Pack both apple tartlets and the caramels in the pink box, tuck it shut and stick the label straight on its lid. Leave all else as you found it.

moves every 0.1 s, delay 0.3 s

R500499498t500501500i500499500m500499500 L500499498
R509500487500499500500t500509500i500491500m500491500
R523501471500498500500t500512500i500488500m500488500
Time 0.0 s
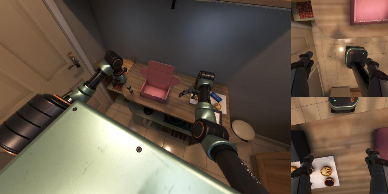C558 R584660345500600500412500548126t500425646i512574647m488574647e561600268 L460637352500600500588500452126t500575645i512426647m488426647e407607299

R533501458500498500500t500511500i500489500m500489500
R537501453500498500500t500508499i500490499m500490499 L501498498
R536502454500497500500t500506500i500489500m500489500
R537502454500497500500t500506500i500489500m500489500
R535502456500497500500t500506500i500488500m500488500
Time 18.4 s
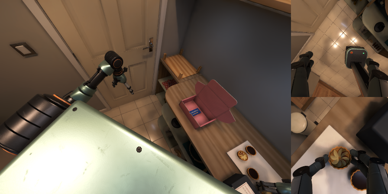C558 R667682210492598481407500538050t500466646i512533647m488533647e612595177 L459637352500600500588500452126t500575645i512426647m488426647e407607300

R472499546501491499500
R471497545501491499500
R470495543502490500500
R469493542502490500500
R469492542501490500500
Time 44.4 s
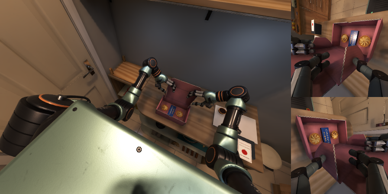C558 R576640333437570533442429539056t500457645i512530647m488530647e575616245 L542640350563570467435571526057t500542646i512468647m488468646e469617301

R502475495492516506500t500505500i500497500m500496500 L495475499490484503500t500495500i500504500m500504500
R501476498492517507500t500505500i500495500m500495500 L497477500490483503500t500495499i500505500m500505500
R501476499491517507500t500501501i500498501m500498501 L498476501490483504500t500498501i500502501m500502501
R502477500491517506500t500502500i500498500m500499500 L499477501490483504500t500496500i500502500m500502500
R502480501491517505500t500514496i500489497m500490498 L500480502491483504500t500484496i500511498m500511498
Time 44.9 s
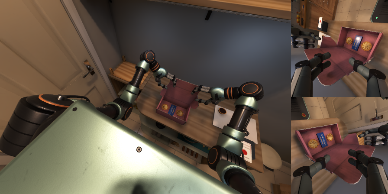C558 R577626330439570537451430553043t500469645i512529646m488529646e578616244 L539625350565570471429570510043t500531645i512471646m488471646e466617303

R502484504491517505500t500502500i500499500m500499500 L502484504491483504500t500497500i500502500m500502500
R503488506491516505500t500506499i500495499m500495499 L503487506491483505500t500489497i500510498m500509498
R504490507491515504500t500495502i500505501m500504501 L504490507491484505500t500507502i500496501m500495501
R502494504494510502500i500504501m500503501 L503494504494490503500
R500497501i500504501 L501497501
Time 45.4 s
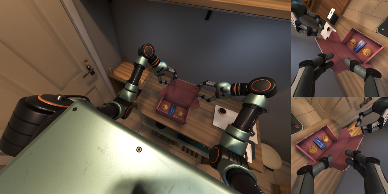C558 R578615331444571544478437574025t500479643i512521645m488522645e578615245 L539615351568571479426563476024t500520643i512479645m488479645e467616304

hold
hold
hold
hold
R499499499 L499499498
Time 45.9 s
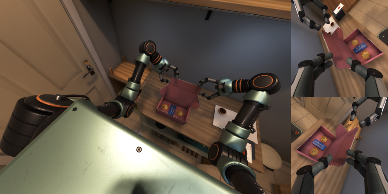C558 R580613333448573545492443582034t500474645i512525646m488525646e578613247 L540613354567572483428557460034t500526645i512475646m488475646e469614305

R499498498
hold
L499499498
R499499498
hold
R501502504 L502501503
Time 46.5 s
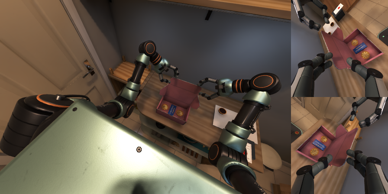C558 R580612332448572545492443582034t500474645i512525646m488525646e578614247 L540613353567572483428557460035t500527645i512475646m488474646e469614305

R505509517 L510508514
R506517525500499500500 L515517519
R503525519500499499500 L513526514501501501500
R500525509501497497500 L507526505504503502500
R496514501502492492500 L503514498508508503500
